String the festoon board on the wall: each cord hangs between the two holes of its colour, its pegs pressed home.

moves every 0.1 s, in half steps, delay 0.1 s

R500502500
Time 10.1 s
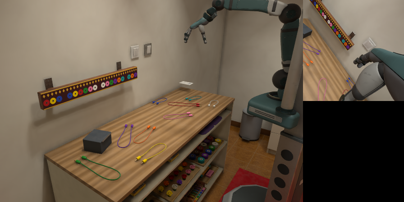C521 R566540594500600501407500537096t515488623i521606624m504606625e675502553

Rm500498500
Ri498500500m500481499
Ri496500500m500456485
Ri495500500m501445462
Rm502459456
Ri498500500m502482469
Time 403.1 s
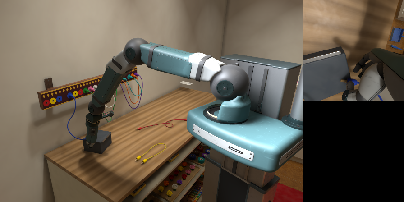C521 R418652506461557573495577437016t517525607i517569608m506543574e487534456

R474518516t500503500i500497500m500501500
R477516513t501508497i501492497m500500498
R486510509t500499501i500501501m500500501
Rt500503499i501495498m500500499
Rt500496502i499503502m500500501
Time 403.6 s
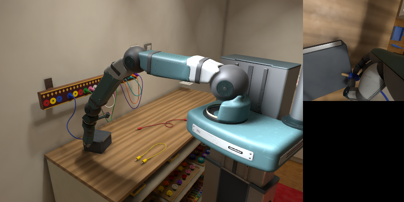C521 R413655509462557572495577437006t518532605i518563606m507543573e486541457

Rt500497501
Rt500497501i499504502
Ri500501500
hold
Rt500505500i501495500
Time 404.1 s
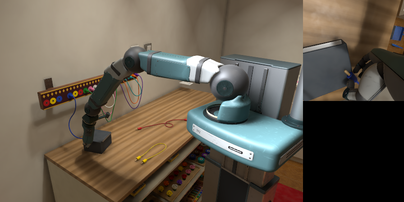C521 R413655510461557573495577437011t517528607i517566608m507543574e486541457

R497502500496500495500
R496502501493498488500i500499500
R494502502494498487500i500501499
R495502504494498489500
R498500501t500501500
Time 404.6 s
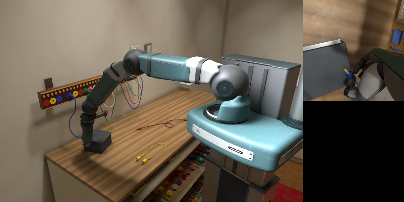C521 R412656510465562570500575434005t517533607i518564608m507543574e485544457

Rt500498500i500499500
R500500500t500500499i500496499m500500498
R498500501t500501500i500497500m499500500
Rt500504500i500495500m500500501
hold
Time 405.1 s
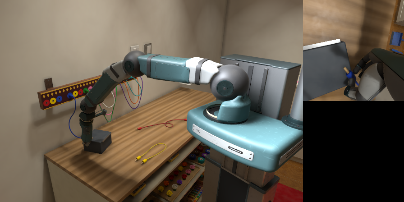C521 R412655510466564569503574433004t517533606i518562607m506543573e485545457

Ri500495500
Rt500499499i500499499m500500499
Rt501501498i501497498m500500497
Rt501502497
Rt501504498i501497499m500500497
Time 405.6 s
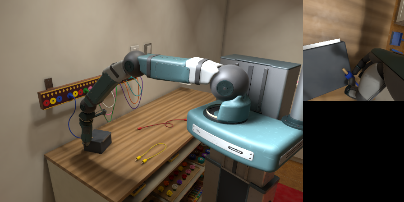C521 R412655510466564569503574433002t517534606i518559607m507543573e485545457

Ri500497499m500500497
R500502500499500498500m500500497
Ri500497499m500500497
R496496493498508504500t500504499m500500497
R490484482499518511500t500502500m500500497
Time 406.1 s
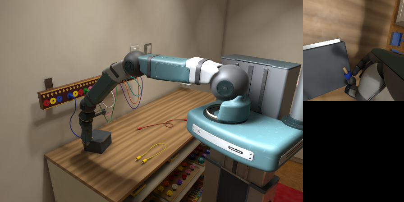C521 R412655509466564569503574433000t518536605i519558607m507543568e485545457

R487482475497526515500t500502500i500498500
R490490475494528515500i500498499m500501498
R491498479494528515500t499502501i500497501m499500509
R494502489t499502501i500497501
R497502497t499503501i500497501
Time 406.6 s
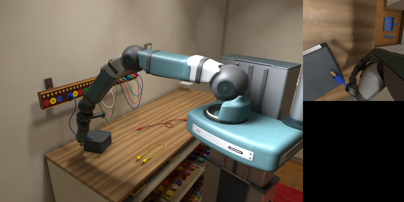C521 R410651504474563573479570432000t518539605i519554606m506543567e484539454

Rt500504500i500497500m500501502
R501502502t501501499m500501500
R497502505t501500499i500499499
R488500510500502503500t500494500i499505499
R482500512500504503500t500488501i499513500
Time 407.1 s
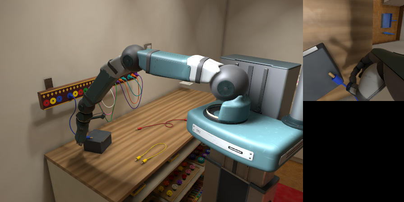C521 R409651504475563574477570432000t518540606i519553608m506543574e484539454

R481500515500504503500t499486501i498515500m500500501
R480500516
R481504518500502503500t500495500
R485510520500504503500
R488512520
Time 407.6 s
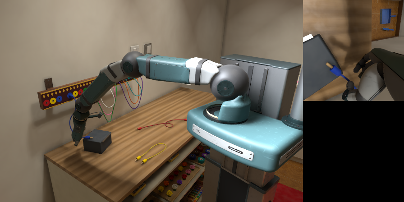C521 R404651508476562574473569433015t517526607i517569608m506544574e484545455

R491516518500502500500
R494518518500502500500
R496514514
hold
hold
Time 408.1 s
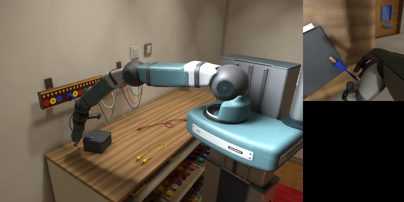C521 R402654513477562575472569434015t517526607i517569608m506544575e484554456

hold
R500502503
Rt500505500i500495500
hold
R498504501i500495500
Ri500495500
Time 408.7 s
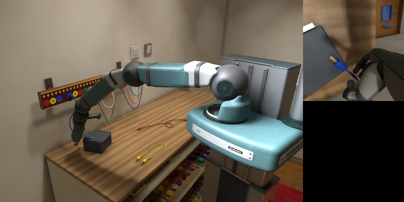C521 R402654513477562575471569434009t517530607i518564608m506544574e484555456

Ri500495500
Rt500502500i500495500
Rt501503500i501495500
Rt501503500i501495500
Rt500503500i501494500
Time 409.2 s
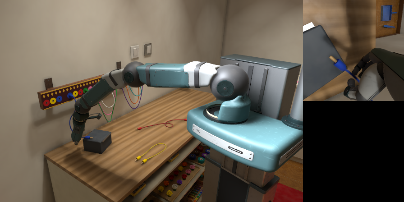C521 R402655513477562575471569434002t518533607i519557608m506544574e484555456

Rt500503499i501494499
Rt500503499i501495499
Rt500503500i501495499
Rt499504500i500495499
Ri500495498
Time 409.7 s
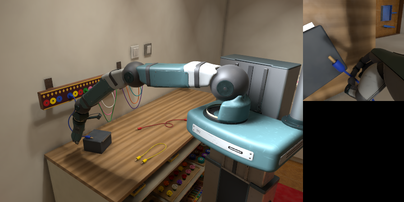C521 R402655513477562575471569434000t518536607i520552609m506544574e484555456

Rt500502498i500498498
Rt500505497i501495496m500500498
Rt500507496i501493495m500500497
Rm500500497
Rm500500497
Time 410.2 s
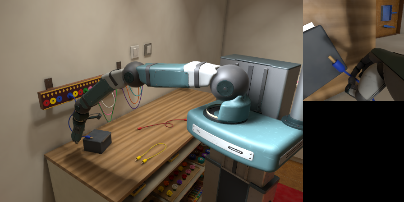C521 R402655513477562575471569434000t518537607i519552608m506544572e484555456

Rm500500497
hold
Rt500505497i501495497
Rt500501498i500502498m500500502
Rt499497499i499509499
Rt499496500i499510500m500500502
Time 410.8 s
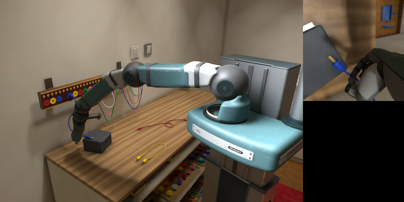C521 R402655513477562575471569434000t518536606i519553607m506544570e484555456

Rt500495501i499508501m500500502
Rt500498501i499503501m500500502
R500504503m500500502
R501504504m500500502
R501508507500502500500
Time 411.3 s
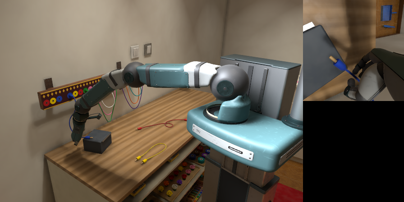C521 R402655513477562575471569434005t518532607i518562608m506544573e484555456

R502510509
R502510509
R501510507
hold
hold
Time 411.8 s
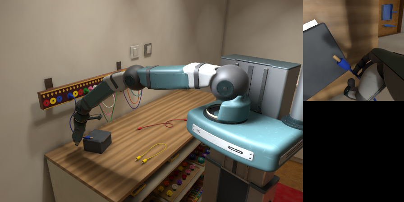C521 R402657515478562575471569434005t518532607i518562608m506543574e485558457

hold
Rt500505500i501494500
hold
Ri501494500
Ri501494500
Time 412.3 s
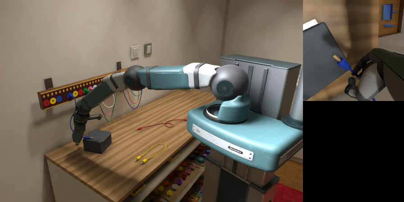C521 R402656515478562575471569434000t518536607i519557608m506544574e485558457

Ri501494499
Rt500501500i501494499
Rt500502500i500495499
Rt500504500i500496499
R499498498498504501500t500505499
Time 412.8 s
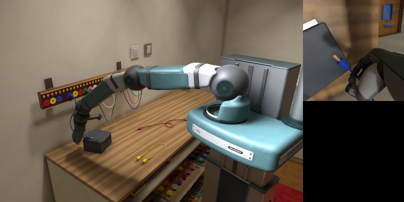C521 R402656515478562575471569434000t518538607i519550608m506544574e485558457

R496486485496512508500t500506499
R494476474495520512500t500506499
R497478468491524515500
R499490467490526513500t501506499
R499496470489528515500t501502498i501498498
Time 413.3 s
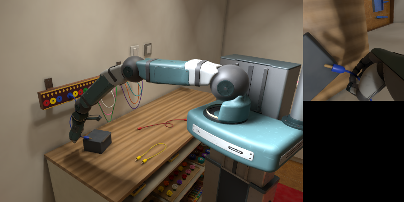C521 R402652509484564575455563437000t517541608i519551609m506544574e484550455

R500498472489528515500t501505496i501495496m500500499
R501498473489526515500t502508494i502492494m500500497
R501500473489526515500t502510494i502491494
R498502473489526515500m500500497
R497502474486526514500m500500497
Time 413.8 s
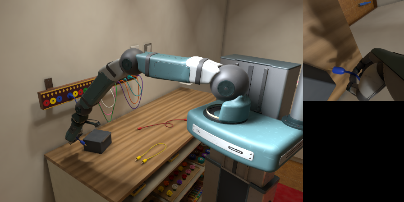C521 R403651502493570571432549445000t517541607i519551608m506544572e483542453

R497502477486526514500m500500497
R498504478486526514500m500500497
R497504477486524514500m500500497
R495504478486524514500m500500497
R493504479486524514500m500500497
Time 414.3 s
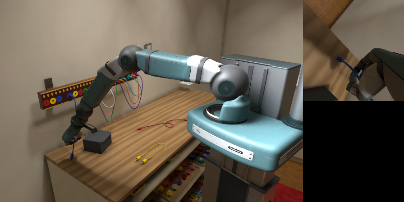C521 R402652495499578562415532458000t517541607i519551608m507544567e482539450

R495506481486524514500m500500497
R495506481484524516500
R495506481483524514500m500501498
R493506482483524514500
R493506482483524514500
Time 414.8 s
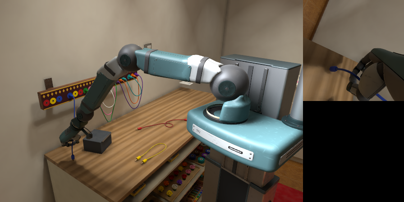C521 R401653489501586550404515476000t517541607i519551608m507545563e482538449

R493508482483524514500
R493506482483522514500
R494506484485520513500
R495506488488514510500
R499506493494508505500
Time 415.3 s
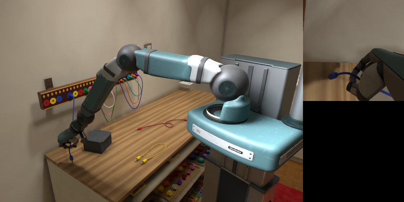C521 R399654484499593537400501495000t517541607i519551608m507545563e481538448

hold
hold
hold
hold
hold
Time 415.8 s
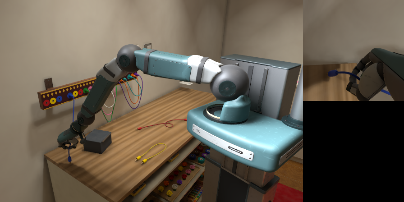C521 R399655484498594535400499497000t517541607i519551608m507545563e481538447

hold
hold
hold
hold
hold
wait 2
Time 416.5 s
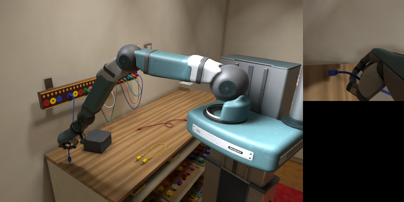C521 R399655484498594535400499497000t517541607i519551608m507545563e481538447

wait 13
R503506513498504501500
R505510525498508501500
R507514531496508501500
R508514529497510503500
R507518528497508503500
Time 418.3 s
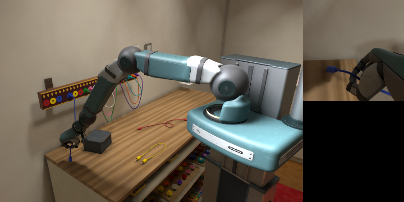C521 R400656488499594534400499502000t517541607i519551608m507545563e482540449

R507520525497508503500
R506522523498508504500
R505524522499506506500
R504526520501504504500
R504524517501504504500
